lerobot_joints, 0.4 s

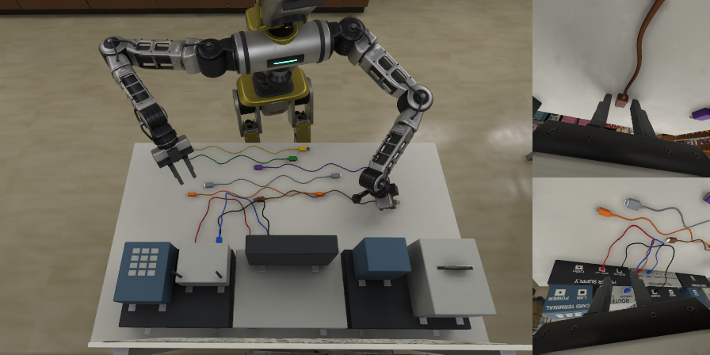R joints 87 109 -87 133 87 -54 6, 359 -369 984, 55 20 -81, -34 94 0, 33. L joints 72 36 -94 82 49 -95 128, 515 308 818, 12 56 -82, -98 22 0, 34. Torso joints 396. Base. Camera 837 -203 1864, -43 8 -90, 20 98 -1
{"right_j1.pos": 86.7, "right_j2.pos": 108.7, "right_j3.pos": -86.6, "right_j4.pos": 133.1, "right_j5.pos": 87.5, "right_j6.pos": -53.7, "right_j7.pos": 5.6, "right_grip.pos": 30, "left_j1.pos": 72.2, "left_j2.pos": 36.2, "left_j3.pos": -93.5, "left_j4.pos": 81.7, "left_j5.pos": 49.4, "left_j6.pos": -95.5, "left_j7.pos": 127.8, "left_grip.pos": 31, "t1.pos": 395.6, "forward.pos": 0.0, "left.pos": 0.0, "turn_left.pos": 0.0}

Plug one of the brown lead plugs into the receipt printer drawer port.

{"right_j1.pos": 86.6, "right_j2.pos": 108.7, "right_j3.pos": -86.5, "right_j4.pos": 133.1, "right_j5.pos": 87.5, "right_j6.pos": -53.8, "right_j7.pos": 5.6, "right_grip.pos": 30, "left_j1.pos": 72.2, "left_j2.pos": 36.2, "left_j3.pos": -93.5, "left_j4.pos": 81.7, "left_j5.pos": 49.4, "left_j6.pos": -95.5, "left_j7.pos": 127.8, "left_grip.pos": 0, "t1.pos": 395.5, "forward.pos": 0.1, "left.pos": 0.0, "turn_left.pos": 0.0}
